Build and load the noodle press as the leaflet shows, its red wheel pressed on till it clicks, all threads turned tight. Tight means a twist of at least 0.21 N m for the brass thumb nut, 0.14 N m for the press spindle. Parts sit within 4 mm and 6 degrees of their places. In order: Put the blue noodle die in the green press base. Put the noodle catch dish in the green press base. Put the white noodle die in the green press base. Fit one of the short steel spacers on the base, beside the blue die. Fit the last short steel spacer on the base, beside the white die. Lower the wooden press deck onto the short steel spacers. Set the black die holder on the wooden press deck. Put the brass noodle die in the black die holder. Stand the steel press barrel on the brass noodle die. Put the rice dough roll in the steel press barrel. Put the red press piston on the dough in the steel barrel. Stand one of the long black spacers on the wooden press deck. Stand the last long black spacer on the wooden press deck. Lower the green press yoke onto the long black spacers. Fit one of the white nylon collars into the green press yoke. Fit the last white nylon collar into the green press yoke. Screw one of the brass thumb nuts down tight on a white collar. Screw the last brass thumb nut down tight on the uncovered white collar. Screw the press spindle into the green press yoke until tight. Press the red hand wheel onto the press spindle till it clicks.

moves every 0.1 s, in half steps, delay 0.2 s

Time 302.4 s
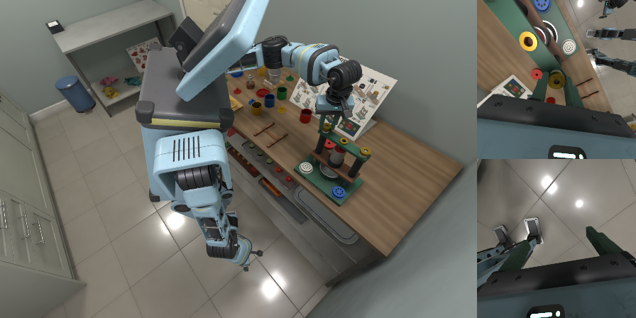C553 R480833329500600500514500401110e466704312 L566654399501600500403501525031e523613462

L501500502501608502500
L501500502500608500500
L501500502500610500500
L501500502501610502500
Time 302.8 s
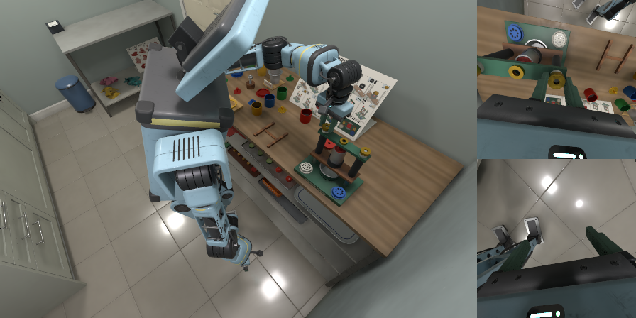C553 R480833329500600500514500401110e466704312 L566654399501600500453500588031e523614462

L501500502501608502500
L501500502500608500500
L501500502500602500500
L501500502500564500500
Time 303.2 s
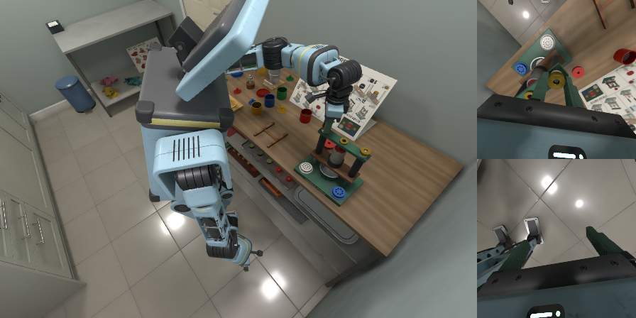C553 R480833329500600500514500401110e466704312 L566654399501600501534499594031e523614462

L501500502500522500500
hold
hold
L501500502500454500510
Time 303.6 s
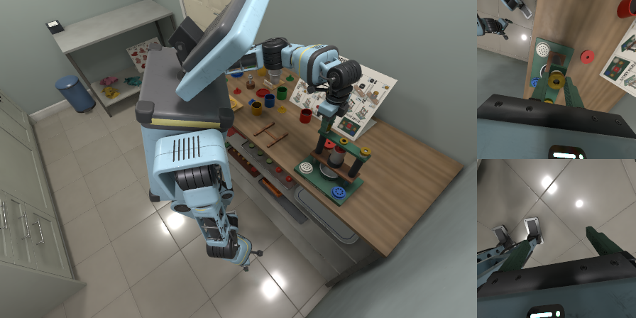C553 R480833329500600500514500401110e466704312 L566654399501600500574499567031e523614462

L501500502500408500508
L501500502500390500500
L500500500500390500500
L499500498500392500500
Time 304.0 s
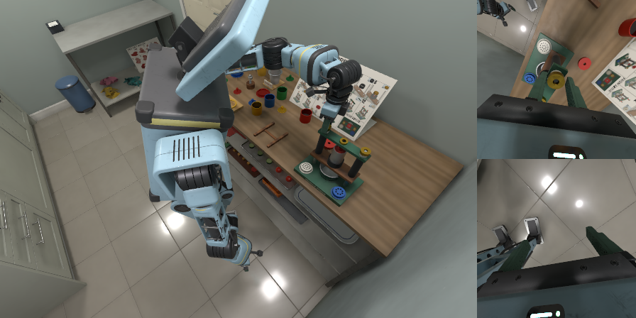C553 R480833329500600500514500401110e466704312 L566654399501600501548499588039e523614462

L499500498500392500500
L500500500500392500500
L500500500500390500500
L500500500502390499500
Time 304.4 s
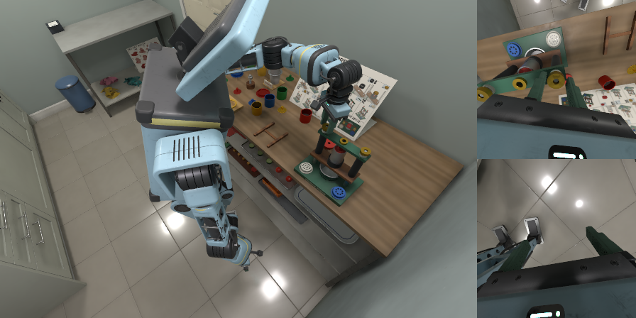C553 R480833329500600500514500401110e466704312 L566654399501600501467500594039e523614462

L500500500502392499500
L499500498499392498500
L500500500499392498500
L500500500500390500500
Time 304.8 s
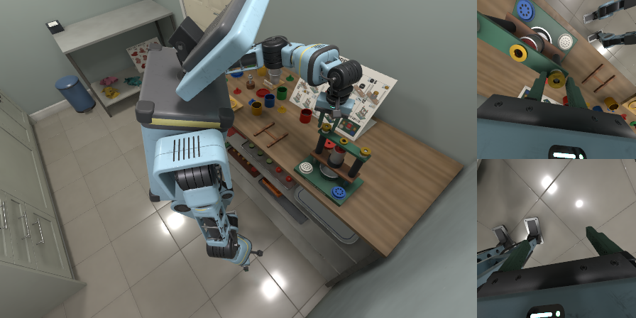C553 R480833329500600500514500401110e466704312 L566654399500600501408500539039e523613462

L500500500500392500500
L500500500502392499500
L500500500502392499500
L500500500500390500500
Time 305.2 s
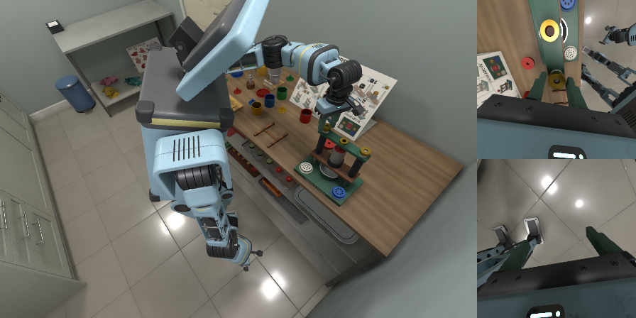C553 R480833329500600500514500401110e466704312 L566654399501600500409501458039e523612462

L500500500500392500500
L500500500500392500500
L500500500499392498500
L500500500502390499500
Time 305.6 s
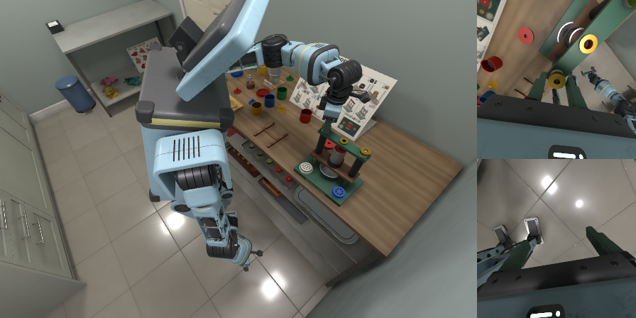C553 R480833329500600500514500401110e466704312 L566654399500600501469501405039e523612462

L500500500502390499500
L500500500500392500500
L500500500500392500500
L500500500500392500500
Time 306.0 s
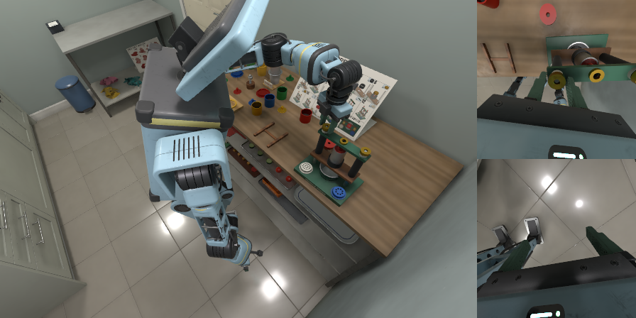C553 R480833329500600500514500401110e466704312 L566654399501600501549500413039e522611462

L500500500500392500500
L500500500502392499500
L500500500502398499500
L500500500500436500500
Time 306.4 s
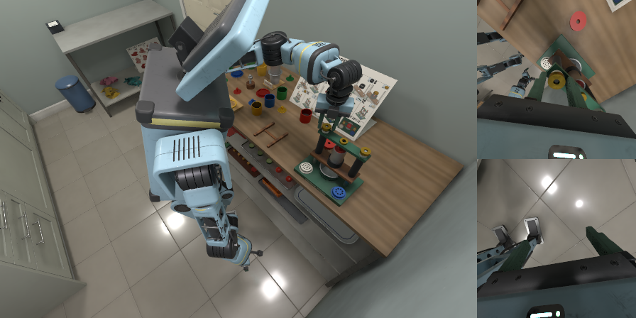C553 R480833329500600500514500401110e466704312 L566654399500600500597500477039e522610462

hold
hold
hold
L500500500500500500492
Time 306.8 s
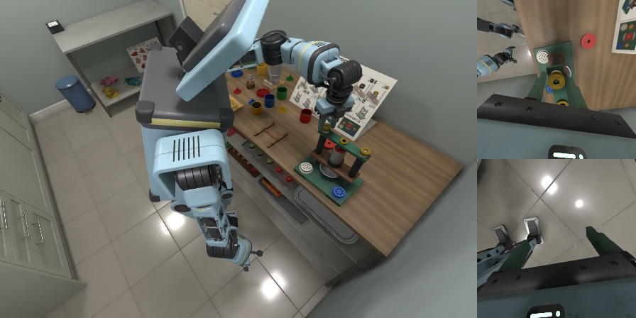C553 R480833329500600500514500401110e466704312 L566654399500600501597499526039e522609462

hold
hold
L500500500500500500492
hold
hold
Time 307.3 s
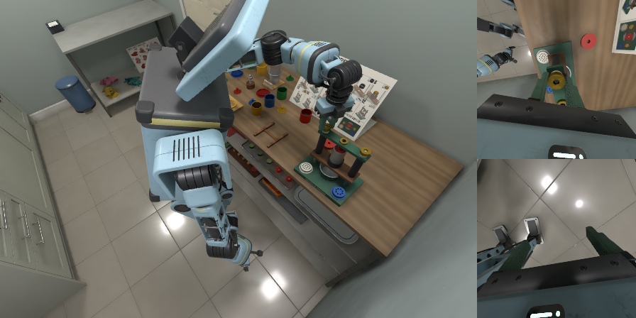C553 R480833329500600500514500401110e466704312 L566654399500600501597499526032e522609462

L500500500500526500500
L500500500500570500500
L500500500500598500500
L500500500498606501500
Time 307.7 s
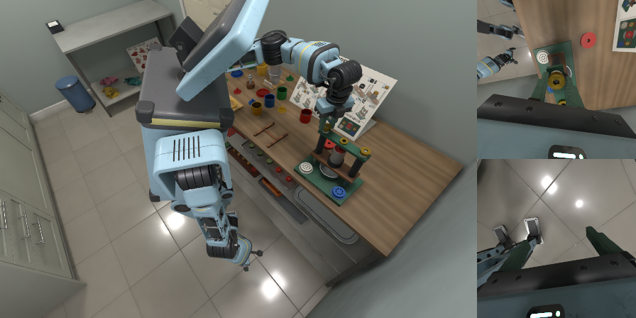C553 R480833329500600500514500401110e466704312 L566654399500600501598499519031e522609462

L500500500498608501500
L500500500500608500500
L500500500500608500500
L498500501500610500500
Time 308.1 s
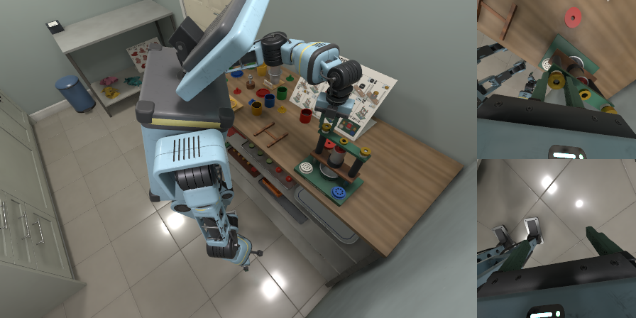C553 R480833329500600500514500401110e466704312 L566654399501600500583500444031e522610462

L498500501500610500500
L498500501501608502500
L498500501501608502500
L498500501501608502500
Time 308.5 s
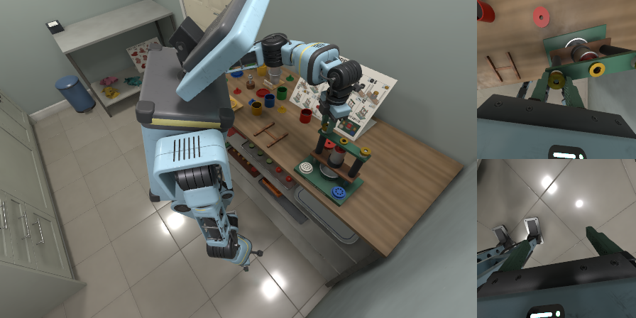C553 R480833329500600500514500401110e466704312 L566654399501600500515500401031e523611462

L498500501501610502500
L499500503501610502500
L499500503500608500500
L499500503498608501500
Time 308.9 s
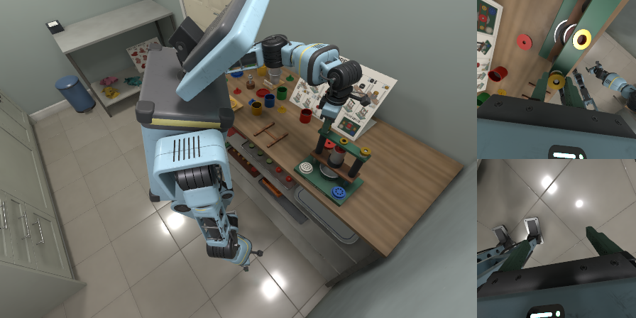C553 R480833329500600500514500401110e466704312 L566654399501600501437501422031e523612462

L499500503501608502500
L499500503501608502500
L499500503501610502500
L499500503501610502500
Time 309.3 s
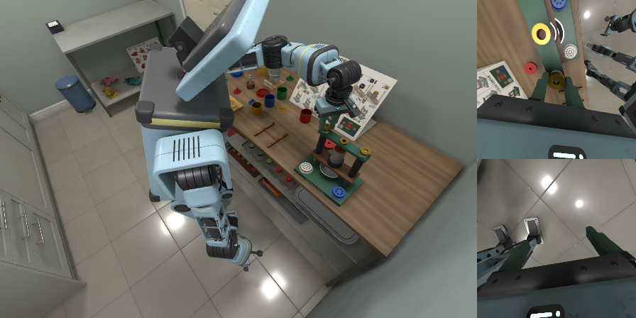C553 R480833329500600500514500401110e466704312 L566655399501600500400501494031e523613462

L501500504501608502500
L501500504501608502500
L502500503501608502500
L501500502501608502500
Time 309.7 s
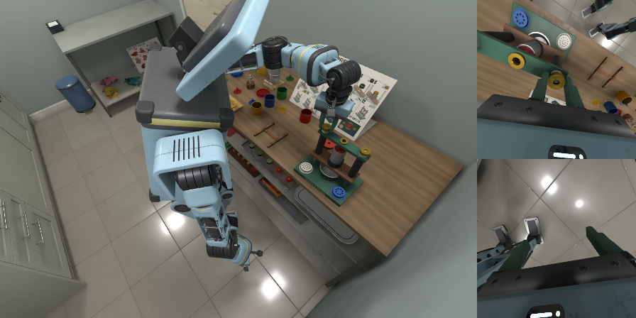C553 R480833329500600500514500401110e466704312 L566655399501600500428501570031e523614462

L501500502501608502500
L501500502501608502500
L501500502500608500500
L501500502500608500500
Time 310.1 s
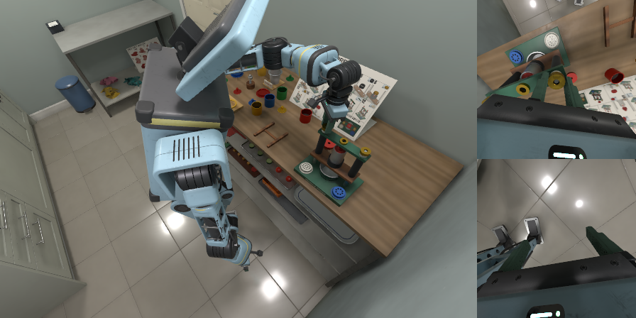C553 R480833329500600500514500401110e466704312 L566655399501600500503500600031e523614462

L501500502500584500500
L501500502500540500500
hold
hold
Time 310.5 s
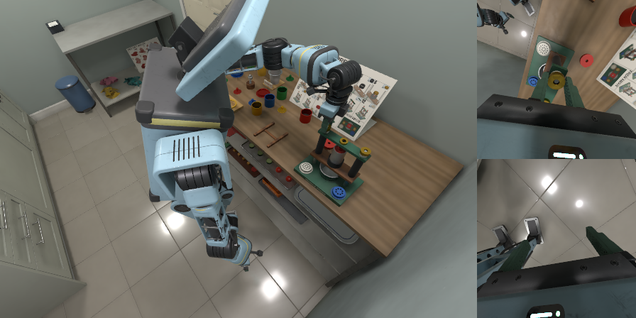C553 R480833329500600500514500401110e466704312 L566655399501600500570499571031e523615462

L501500502500458500510
L501500502500418500507
L501500502502404499500
L499500498502402499500
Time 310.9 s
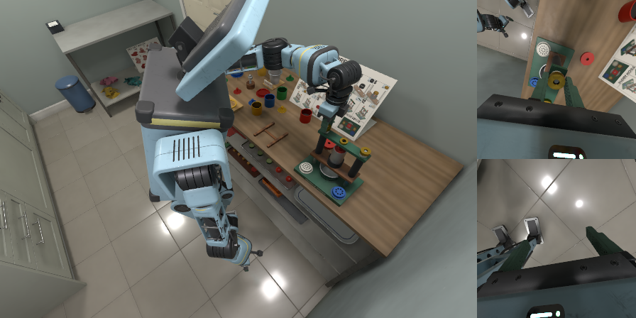C553 R480833329500600500514500401110e466704312 L566655399500600500564499577031e523615462

L499500498500402500500
L500500500499402498500
L500500500499402498500
L500500500500402500500
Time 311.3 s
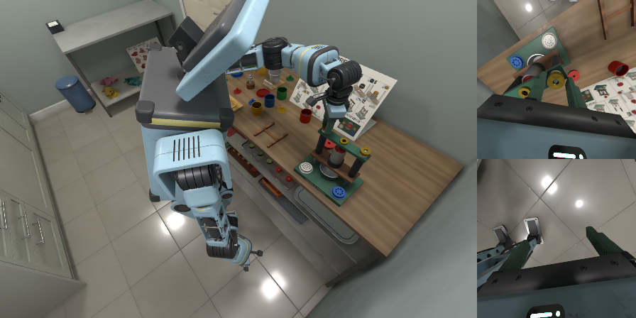C553 R480833329500600500514500401110e466704312 L566655399500600501496499600038e523614462

L502500499500402500500
L502500499500402500500
L500500500500402500500
L499500498500404500500
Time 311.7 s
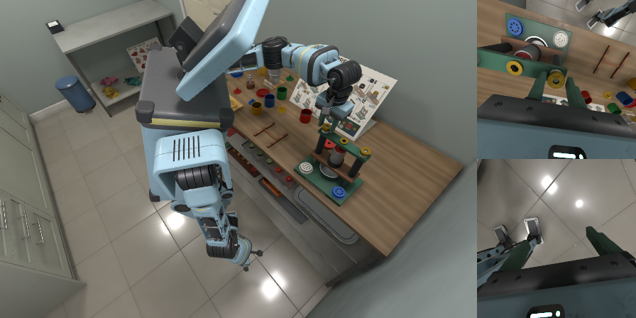C553 R480833329500600500514500401110e466704312 L566655399501600501429500570038e523614462

L499500498500402500500
L500500500502402499500
L501500502502402499500
L500500500499402498500
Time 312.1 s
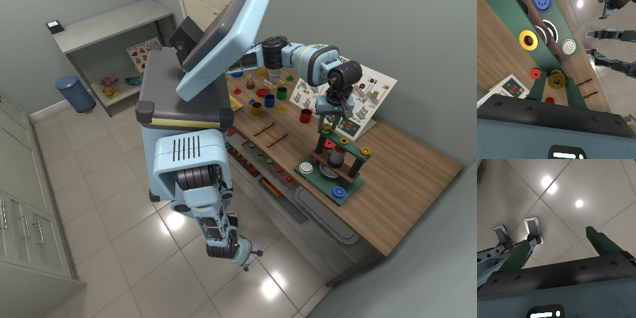C553 R480833329500600500514500401110e466704312 L566655399500600500400500503038e523613462

L500500500499402498500
L498498501500408500500
L500498500500444500500
L500500500500482500500
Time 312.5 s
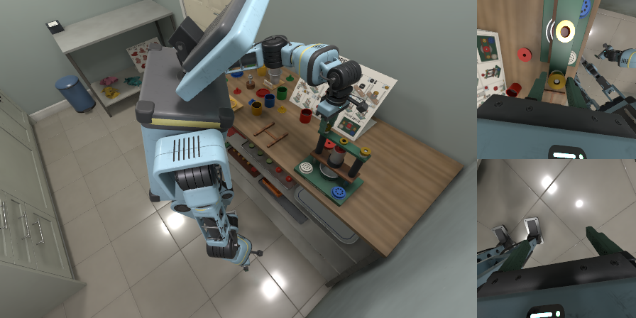C553 R480833329500600500514500401110e466704312 L566655399501600500424501435038e523613462

hold
hold
L500500500500500500492
hold
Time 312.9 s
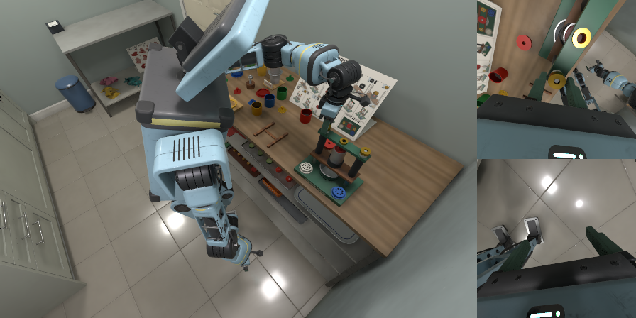C553 R480833329500600500514500401110e466704312 L566655399501600500443501418038e523612462

hold
L501500502500500500492
hold
hold
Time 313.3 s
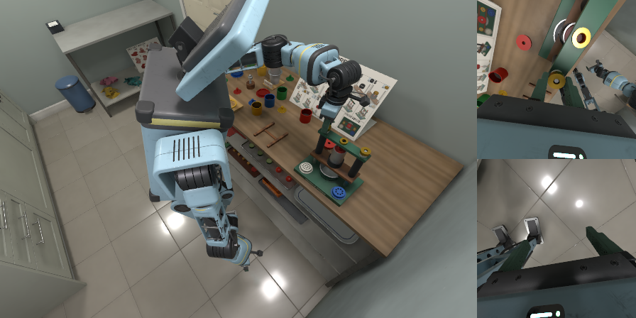C553 R480833329500600500514500401110e466704312 L566655399501600500443500418031e523612462

L501500502500508500500
L501500502500542500500
L501500502500578500500
L501500502500594500500
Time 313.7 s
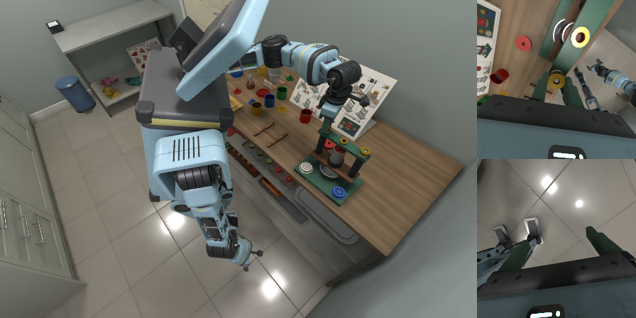C553 R480833329500600500514500401110e466704312 L566655399501600500438501422031e523612462

L501500502500598500500
L501500502500596500500
L500500500500596500500
L500500500501598502500
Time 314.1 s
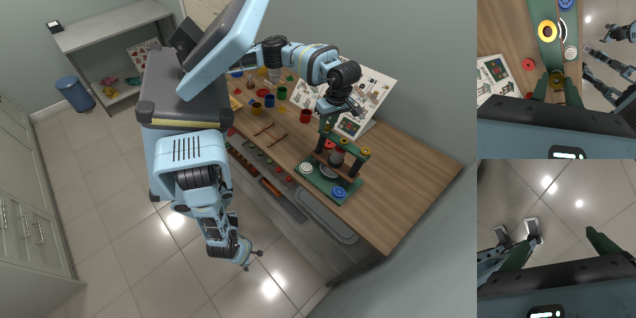C553 R480833329500600500514500401110e466704312 L566655399501600500402501480031e523613462

L500500500501598502500
L500500500500598500500
L500500500500598500500
L500500500501598502500
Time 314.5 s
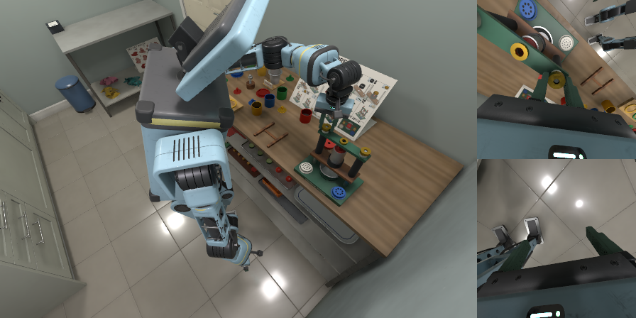C553 R480833329500600500514500401110e466704312 L566655399501600500415501552031e523613462

L498500501501598502500
L498500501500596500500
L498500501500598500500
L498500501501598502500
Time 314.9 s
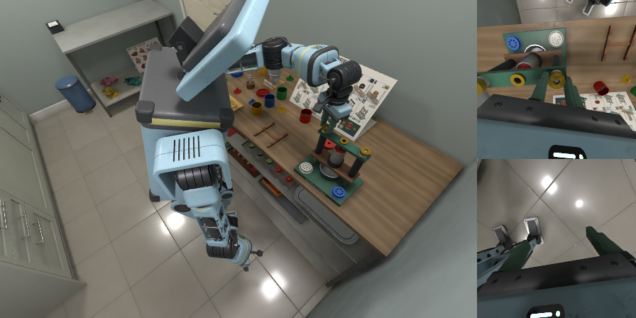C553 R480833329500600500514500401110e466704312 L566655399501600500472500596031e523614462

L498500501501590502500
L499500503501556502500
L499500503500522500500
L499500503500506500500
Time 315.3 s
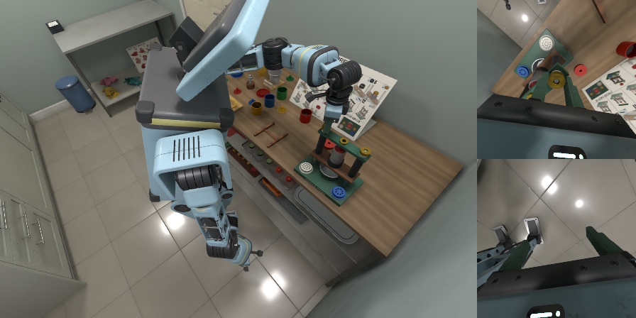C553 R480833329500600500514500401110e466704312 L566655399501600500537499593031e523614462

hold
L499500503500502500513
hold
hold
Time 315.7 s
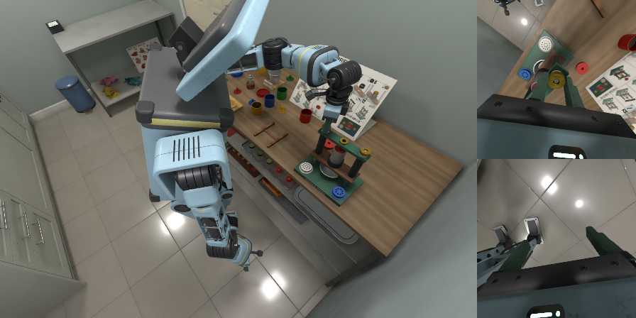C553 R480833329500600500514500401110e466704312 L566655399501600500541499591034e523614462

hold
L501496497
L500466500501490502500
L497438507500476500500
